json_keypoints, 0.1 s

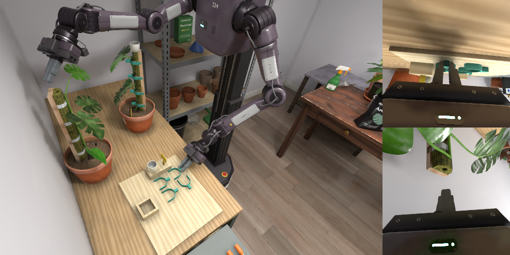R 811 74 1303, 61 48 -63, -64 77 -3, 0. L 419 281 806, 77 6 -64, -8 100 0, 11. Base. Camera 780 789 1665, -45 -58 -68, -83 55 8
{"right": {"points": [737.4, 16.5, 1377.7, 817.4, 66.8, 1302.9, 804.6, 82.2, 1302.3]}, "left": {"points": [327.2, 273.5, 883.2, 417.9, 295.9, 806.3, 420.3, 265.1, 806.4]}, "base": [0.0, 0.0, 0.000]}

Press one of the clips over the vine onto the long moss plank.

{"right": {"points": [737.3, 16.4, 1377.6, 817.4, 66.6, 1303.0, 804.5, 82.3, 1302.4]}, "left": {"points": [327.2, 273.5, 883.0, 418.3, 290.4, 806.2, 419.9, 270.5, 806.2]}, "base": [-0.1, -0.1, 0.000]}
